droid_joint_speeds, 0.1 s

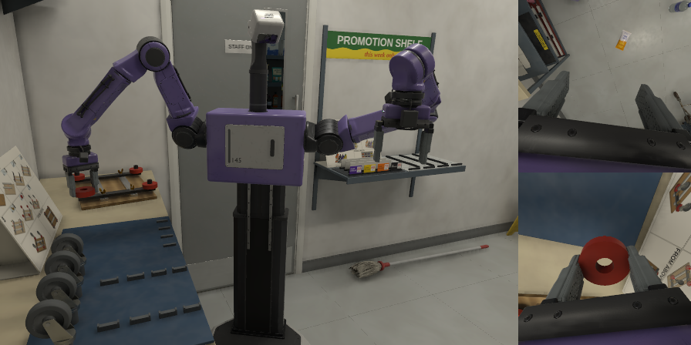R joints 159 8 -60 122 34 -49 66, 260 -547 157, 0 0 -100, 78 -62 0, 60. L joints 152 68 55 98 58 142 151, 437 392 357, 0 0 -100, 0 100 0, 94. Torso joints 779. Base. Camera 1305 166 550, -95 -12 -27, -13 99 2

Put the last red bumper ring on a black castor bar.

[-0.11, 0.36, -0.70, -0.28, 0.34, -0.20, -0.83, 0.46, 0.01, 0.00, 0.00, 0.00, 0.00, 0.01, -0.01, 0.00, -0.002, 0.000, 0.000, 0.00]
